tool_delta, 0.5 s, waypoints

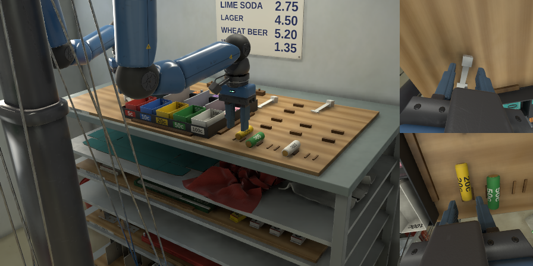R 86 455 1124, 0 100 0, 81 0 -59, 36. L -305 451 1537, 0 100 0, 90 0 44, 40. Base. Camera 514, -2 39 92, 100 5 0

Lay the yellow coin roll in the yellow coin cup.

R528502505500500502500 L500500500500500501500 B500500500
